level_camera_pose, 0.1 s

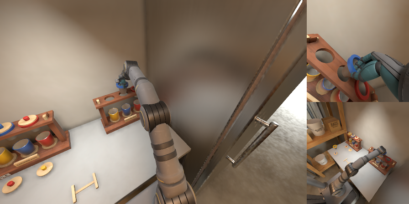R -193 397 666, -9 99 13, -54 -16 83, 6, tips 13 30 105, 20 50 105, 5 48 105. Base. Camera 710, 0 62 78, 100 0 0
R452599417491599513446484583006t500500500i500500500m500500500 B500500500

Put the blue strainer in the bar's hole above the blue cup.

R452601417492599513446484583000t500514495i499494498m499492496
